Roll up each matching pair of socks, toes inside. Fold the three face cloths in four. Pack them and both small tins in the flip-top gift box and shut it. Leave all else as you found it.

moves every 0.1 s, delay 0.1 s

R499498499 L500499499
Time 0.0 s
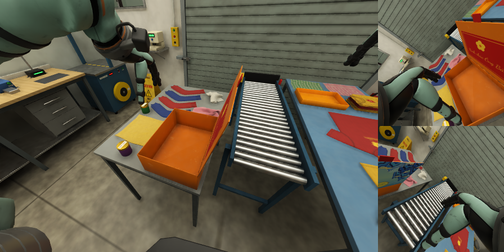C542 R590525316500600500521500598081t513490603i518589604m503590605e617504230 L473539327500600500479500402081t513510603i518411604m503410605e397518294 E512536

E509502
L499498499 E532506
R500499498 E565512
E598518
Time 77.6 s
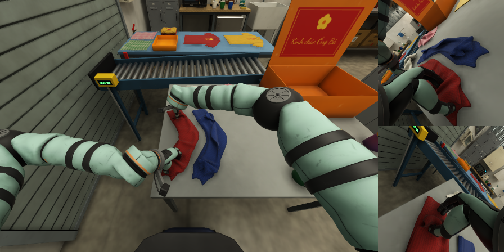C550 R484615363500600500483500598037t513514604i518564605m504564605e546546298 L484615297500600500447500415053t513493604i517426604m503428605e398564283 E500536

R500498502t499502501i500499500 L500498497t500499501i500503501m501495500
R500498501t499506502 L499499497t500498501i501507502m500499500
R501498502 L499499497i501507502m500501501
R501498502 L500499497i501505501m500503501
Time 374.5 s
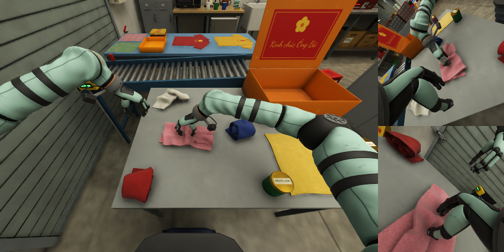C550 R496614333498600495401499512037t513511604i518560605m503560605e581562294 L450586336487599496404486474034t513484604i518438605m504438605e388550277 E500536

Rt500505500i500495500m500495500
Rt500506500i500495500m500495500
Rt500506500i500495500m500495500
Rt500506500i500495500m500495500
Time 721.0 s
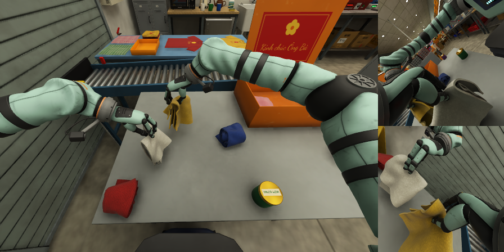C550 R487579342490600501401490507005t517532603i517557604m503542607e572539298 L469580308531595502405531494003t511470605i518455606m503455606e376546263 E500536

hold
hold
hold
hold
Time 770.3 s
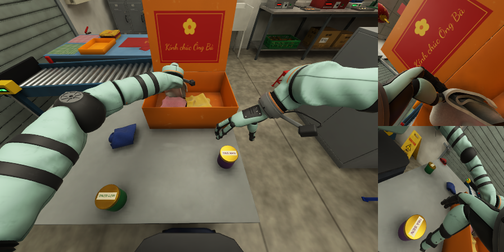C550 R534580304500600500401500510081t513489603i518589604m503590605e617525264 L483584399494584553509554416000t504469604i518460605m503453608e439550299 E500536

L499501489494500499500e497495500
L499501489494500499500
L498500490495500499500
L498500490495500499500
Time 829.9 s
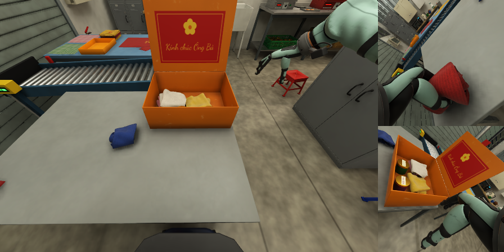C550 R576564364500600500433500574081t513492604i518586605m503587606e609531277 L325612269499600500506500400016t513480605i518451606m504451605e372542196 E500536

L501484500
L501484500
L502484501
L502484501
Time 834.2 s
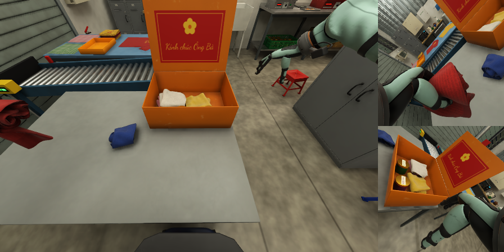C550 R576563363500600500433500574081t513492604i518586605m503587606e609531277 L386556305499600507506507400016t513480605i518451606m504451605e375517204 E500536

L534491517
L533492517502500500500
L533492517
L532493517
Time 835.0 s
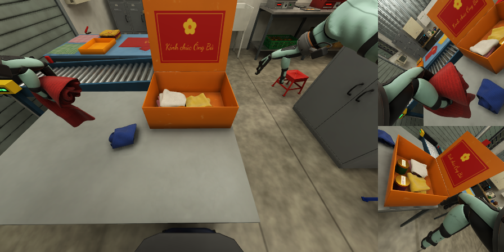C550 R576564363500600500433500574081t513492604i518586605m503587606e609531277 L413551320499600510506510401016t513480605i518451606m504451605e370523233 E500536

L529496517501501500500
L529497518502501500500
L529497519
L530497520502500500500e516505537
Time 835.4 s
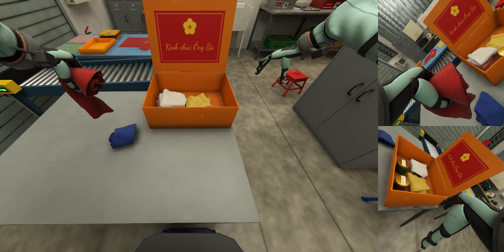C550 R576564363500600500433500574081t513492604i518586605m503587606e609531277 L427550329499599511505511401016t513480605i518451606m504451605e373528251 E500536

L531497520
L531497520
L530497520502500500500
L530497520
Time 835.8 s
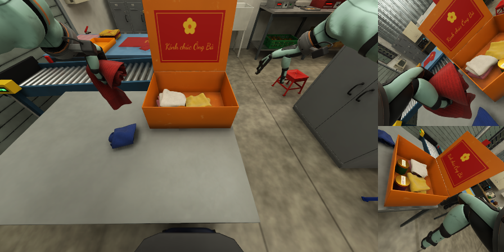C550 R576563363500600500433500574081t513492604i518586605m503587606e609531277 L439549337499599512506512401016t513480605i518451606m504451605e381529267 E500536

L529497521502500500500
L528498520502500499500
L527498519
L525497518502500500500
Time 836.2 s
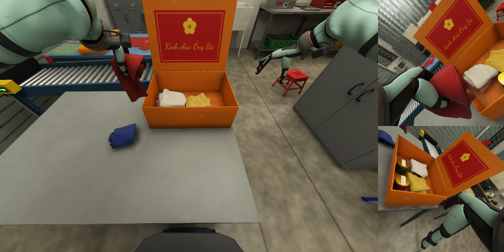C550 R576563363500600500433500574081t513492604i518586605m503587606e609531277 L453549348499599514506514401016t513480605i518451606m504451605e392530279 E500536

L524497517
L522498516502500500500
L520498515
L518498513502500500500
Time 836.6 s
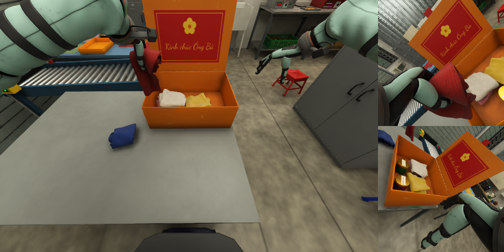C550 R576563363500600500433500574081t513492604i518586605m503587606e609531276 L463548355498599515506515401016t513480605i518451606m504451605e403530287 E500536

L516498511
L513498509
L509498506
L505498503
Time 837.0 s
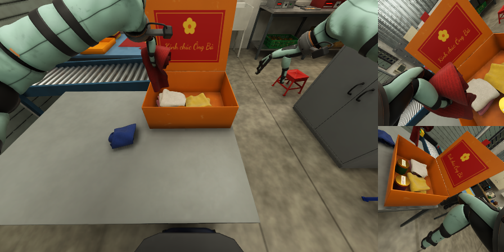C550 R576563363500600500433500574081t513492604i518586605m503587606e609531276 L471548362498599516506516402016t513480605i518451606m504451605e412530291 E500536

L501498500501500499500
hold
hold
hold
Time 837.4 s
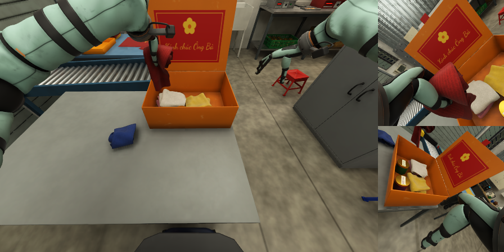C550 R576563363500600500433500574081t513492604i518586605m503587606e609531276 L472548362499599517506517402016t513480605i518451606m504451605e413531292 E500536

L499499499
L497499499
L497499498
hold
hold
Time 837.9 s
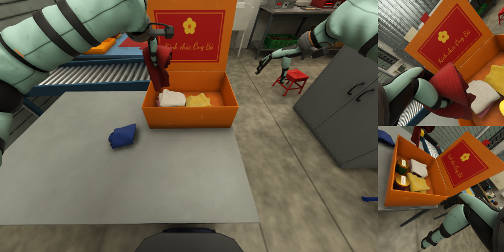C550 R576563363500600500433500574081t513492604i518586605m503587606e609531276 L471548362499599517506517402016t513480605i518451606m504451605e413531292 E500536

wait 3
L500500507502501500500
L502502515504502500500
L504504521505502500500
L504504525506502500500
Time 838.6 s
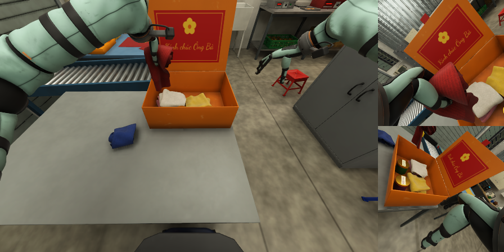C550 R576563363500600500433500574081t513492604i518586605m503587606e609531277 L471549365499598519505519402016t513480605i518451606m504451605e414532293 E500536

L505505527507503500500
L505505528507503500500
L504505528507503500500
L504506527507503500500
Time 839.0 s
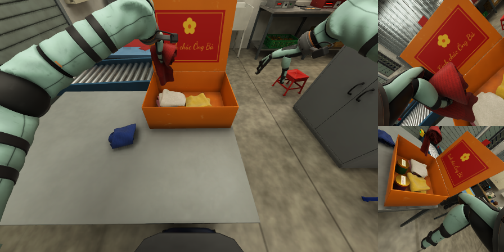C550 R576563363500600500433500574081t513492604i518586605m503587606e609530276 L474551377500596527502527404016t513480605i518451606m504451605e420536295 E500536

L503507524507502500500
L502508520507502500500
L501509516507502500500
L501510514506502499500
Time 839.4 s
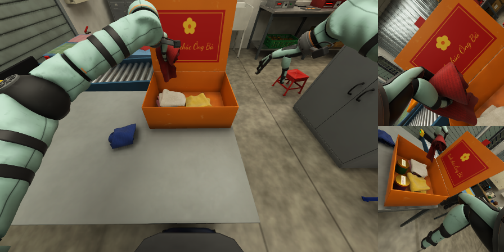C550 R576563363500600500433500574081t513492604i518586605m503587606e609530276 L476556390500593536497536407016t513480605i518451606m504451605e426540297 E500536

L501512513506502499500
L500514512506502500500
L500516511505502500500
L500516510505502499500
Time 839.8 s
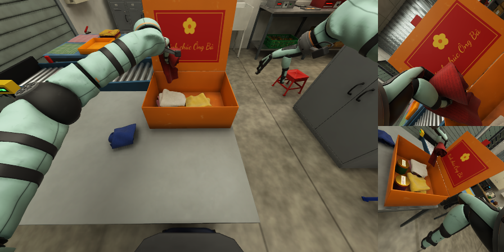C550 R576563363500600500433500574081t513492604i518586605m503587606e609530276 L476562397502590543495543410016t513480605i518451606m504451605e429544298 E500536

L500515508505501499500
L500515507504501500500
L499514505
L499513502502501499500
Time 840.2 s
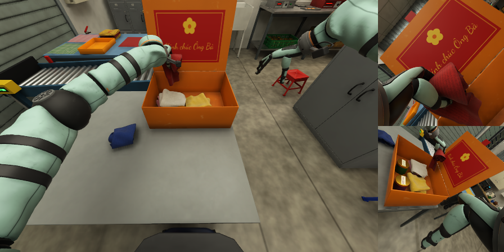C550 R576563363500600500433500574081t513492604i518586605m503587606e609530276 L477568401503588548494548413016t513480605i518451606m504451605e432549298 E500536

L499511500
L499510500
L499510499
L499509499
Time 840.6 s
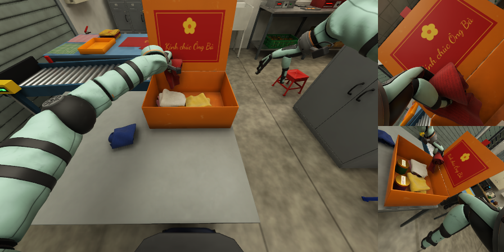C550 R576563363500600500433500574081t513492604i518586605m503587606e609530276 L477575404504586550493550414016t513480605i518451606m504451605e433552298 E500536

L499508499
L499507498
L499506498e506500500
L499504498e506499500
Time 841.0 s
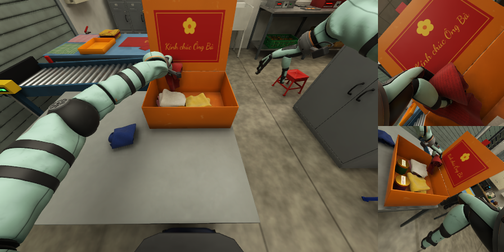C550 R576563363500600500433500574081t513492604i518586605m503587606e609530276 L477579404504586550493550414016t513480605i518451606m504451605e433555298 E500536

L499502496499500500500e504501500
L499502495
L498500493498499500500
L498500491497499501500
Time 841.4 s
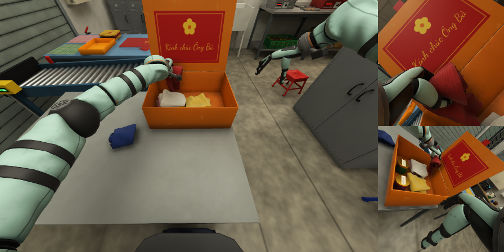C550 R576564363500600500433500574081t513492604i518586605m503587606e609531276 L477582404504587549493550413016t513480605i518451606m504451605e433555298 E500536

L499500489496500501500
L500500488495500500500
L499500489495499500500
L499500489496499500500
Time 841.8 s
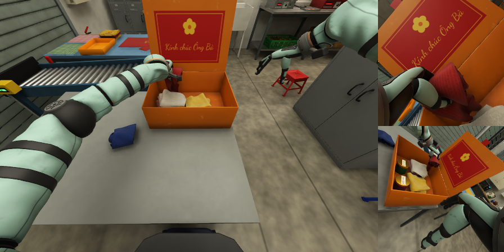C550 R576564363500600500433500574081t513492604i518586605m503587606e609531276 L477583400503590544493544411016t513480605i518452606m504451605e431555298 E500536

L499501489495499500500
L499502490495499500500
L500503490495499500500
L499504489494499500500
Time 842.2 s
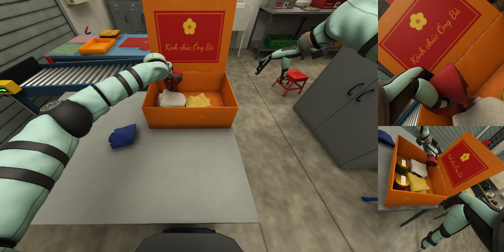C550 R576564363500600500433500574081t513492604i518586605m503587606e609531276 L477584396502593538495538408016t513480605i518452606m504451605e429555298 E500536

L499503489493499500500
L499503490494498501500
L500502491495499501500
L500501493496499500500
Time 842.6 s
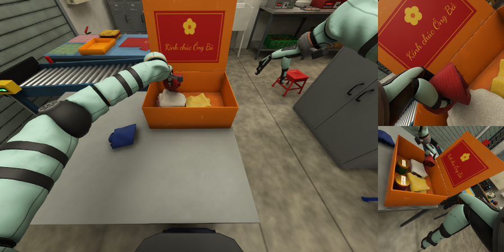C550 R576564363500600500433500574081t513492604i518586605m503587606e609531276 L477587392501596529497529404016t513480605i518452606m504451605e428555298 E500536

L499500496
hold
hold
L499498498
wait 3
L499500496499500500500
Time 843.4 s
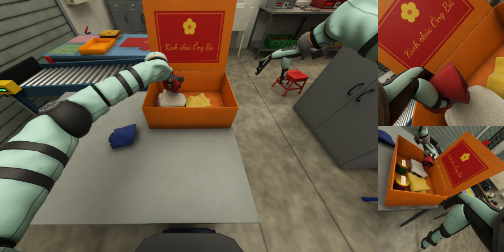C550 R576564363500600500433500574081t513492604i518586605m503587606e609531276 L477588390500597526497526403016t513480605i518452606m504451605e428555298 E500536

L499503494497499500500
L499504493496499500500
L499505493495499500500
L499506493495499500500
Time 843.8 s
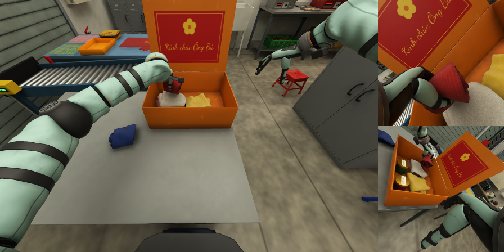C550 R576564363500600500433500574081t513492604i518586605m503587606e609531276 L477590388500598521498521402016t513480605i518452606m504451605e428555298 E500536

L499506492495499500500
L499506492495499500500
L499506493495499500500
L500506494496499500500
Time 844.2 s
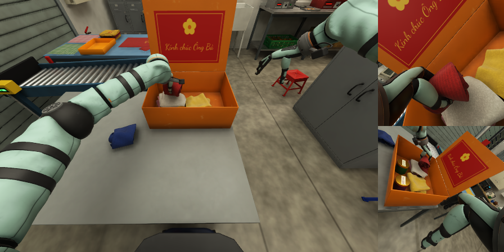C550 R576564363500600500433500574081t513492604i518586605m503587606e609531276 L477593385499599514500514401015t513480605i518452606m504451605e429556298 E500536

L499506495496499500500
L499507495496499500500
L499507496497499500500
L499506496497499499500
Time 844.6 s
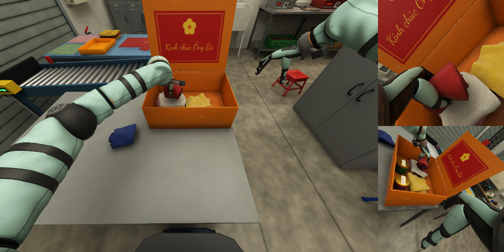C550 R576564363500600500433500574081t513492604i518586605m503587606e609531276 L477597384499600508501508400015t513480605i518452606m504451605e430557298 E500536

L499505496497499499500
L499504496498500500500
L499503497499500500500
L499501498499500500500
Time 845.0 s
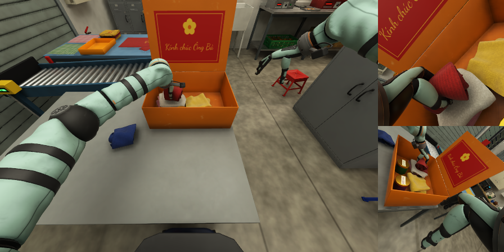C550 R576564363500600500433500574081t513492604i518586605m503587606e609531276 L477600383500600504502504400015t513480605i518452606m504451605e431558298 E500536

hold
hold
L499498499498500500500
L499498501496500500500
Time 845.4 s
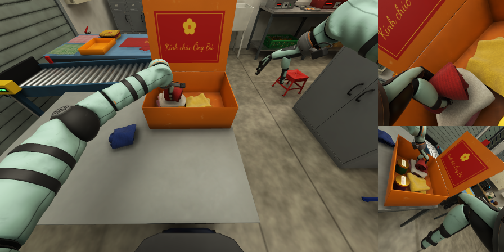C550 R576564363500600500433500574081t513492604i518586605m503587606e609531276 L477600383500600503502503400015t513480605i518452606m504451605e432558298 E500536

L500498503495500500500
L500499503494500500500
L499499502494500500500
L498499500496500500500
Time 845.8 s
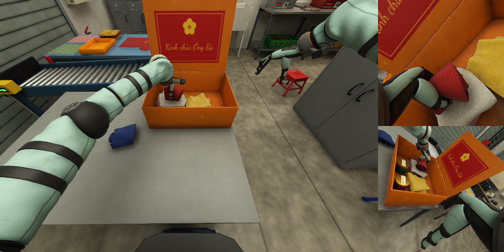C550 R576564363500600500433500574081t513492604i518586605m503587606e609531276 L477601384500600494502494400015t513480605i518452606m504451605e438556298 E500536

hold
L499498498
hold
hold
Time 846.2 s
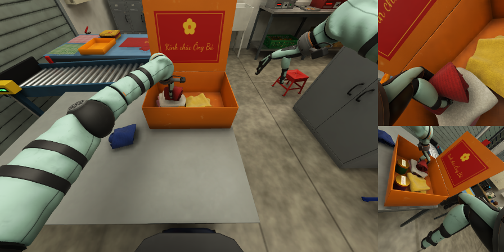C550 R576564363500600500433500574081t513492604i518586605m503587606e609531276 L477601385500600492502492400015t513480605i518452606m504451605e442555299 E500536

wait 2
L498498496
hold
L499498496
hold
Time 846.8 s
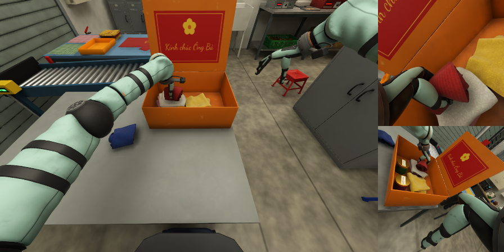C550 R576564363500600500433500574081t513492604i518586605m503587606e609531276 L477601385500600492502492400015t513480605i518452606m504451605e441555299 E500536

hold
hold
Lt499500500i500498500m499497501
Lt499512501i501482502m499482503
Lt500526500i500466501m500467502
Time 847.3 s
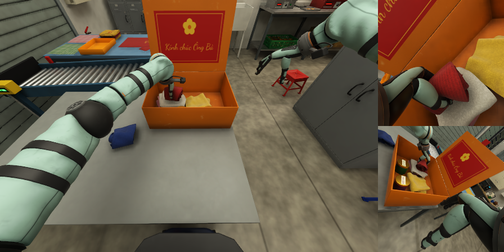C550 R576564363500600500433500574081t513492604i518586605m503587606e609531276 L477601384500600492502492400019t513481605i518450606m503449606e441556299 E500536

Lt500528498i500466498m500466499
Li499477496m500477497
Lm500489498
hold
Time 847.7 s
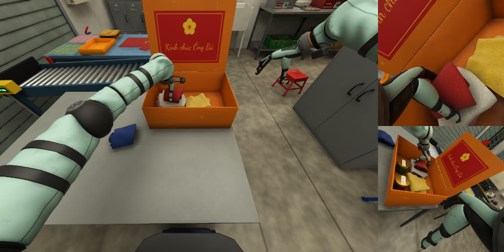C550 R576564363500600500433500574081t513492604i518586605m503587606e609531276 L477601384500600492502492400080t512507604i518416606m503415606e441556299 E500536

hold
hold
hold
hold
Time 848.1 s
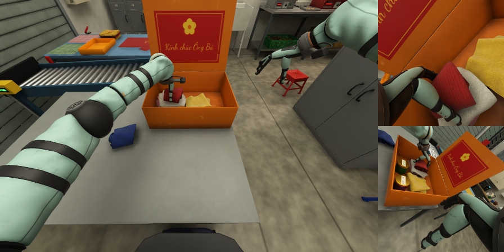C550 R576564363500600500433500574081t513492604i518586605m503587606e609531276 L477601384500600492502492400081t512510603i517411604m503411606e441556299 E500536

hold
hold
hold
hold
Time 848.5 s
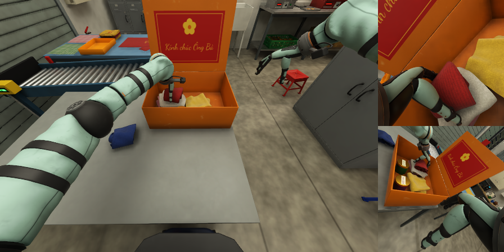C550 R576564363500600500433500574081t513492604i518586605m503587606e609531276 L477601384500600492502492400081t512511603i517411604m503411606e441556299 E500536

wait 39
L499497497
hold
hold
hold
hold
L498497497
hold
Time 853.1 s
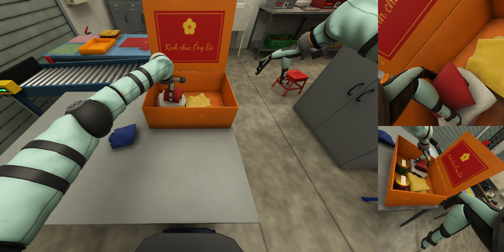C550 R576564363500600500433500574081t513492604i518586605m503587606e609531276 L477600384500600492502492400081t512511603i517411604m503411606e441555299 E500536

hold
hold
L499498498501500499500
L499497498
L499497497
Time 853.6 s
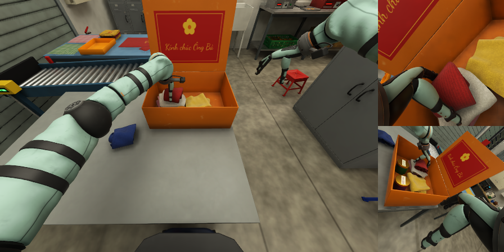C550 R576564363500600500433500574081t513492604i518586605m503587606e609531276 L477600384500600492502492400081t512511603i517411604m503411606e440556299 E500536

hold
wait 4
L499497497
hold
L499498498501500500500
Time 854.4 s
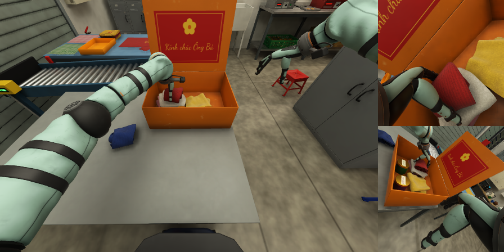C550 R576564363500600500433500574081t513492604i518586605m503587606e609531276 L477600384500600493502493400081t512511603i517411604m503411606e440555299 E500536

L499498498
hold
hold
L499495498
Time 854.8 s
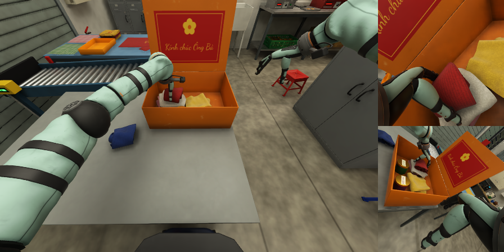C550 R576564363500600500433500574081t513492604i518586605m503587606e609531276 L477599384500600493502493400081t512511603i517411604m503411606e439556299 E500536

L499491499501500500500
L499489500503500500500
L499487500503500500500
L498486499502500500500
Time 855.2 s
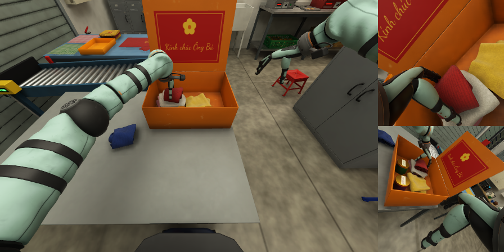C550 R576564363500600500433500574081t513492604i518586605m503587606e609531276 L477596385500600496502496400081t512511603i517411604m503411606e439555299 E500536

L498485499502500500500e499492501
L499483498503500500500e497491501
L499481497503500500500
L498479495503500500500
